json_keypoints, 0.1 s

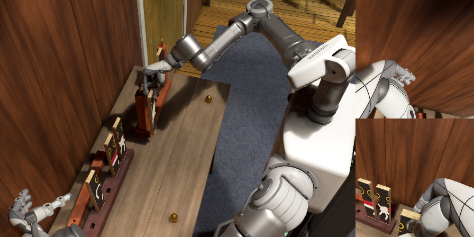R 613 -125 301, -2 42 -91, 99 13 4, 1, tips 17 38 133, 18 61 135, 7 49 68, -11 47 60. L 619 436 488, 12 -91 -40, -92 -25 29, 104, tips 9 10 133, 25 -112 135, 7 -113 135, -11 -113 131. Base. Camera 155 692 1305, 25 -58 -78, -92 -39 0
{"right": {"points": [616.1, -175.7, 409.7, 603.0, -126.3, 300.6, 623.4, -123.6, 301.4], "thumb": [16.5, 37.8, 133.4], "index": [17.8, 60.7, 135.1], "middle": [6.9, 48.5, 67.5], "ring": [-10.8, 47.0, 60.2]}, "left": {"points": [604.2, 544.7, 535.6, 561.6, 420.2, 505.5, 676.0, 451.2, 469.9], "thumb": [8.8, 9.9, 133.1], "index": [24.9, -112.4, 134.9], "middle": [6.5, -112.6, 135.3], "ring": [-11.3, -113.2, 131.3]}, "base": [0.0, 0.0, 0.000]}

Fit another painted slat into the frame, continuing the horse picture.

{"right": {"points": [622.2, -228.5, 408.5, 609.3, -179.3, 299.4, 629.1, -176.6, 300.1], "thumb": [21.2, 76.4, 112.9], "index": [25.4, 22.9, 111.9], "middle": [6.9, 48.5, 67.8], "ring": [-10.8, 46.4, 60.3]}, "left": {"points": [604.2, 544.7, 535.5, 561.7, 420.2, 505.3, 676.0, 451.1, 469.7], "index": [24.9, -112.5, 134.8], "middle": [6.5, -112.5, 135.3]}, "base": [0.0, 0.1, 0.000]}
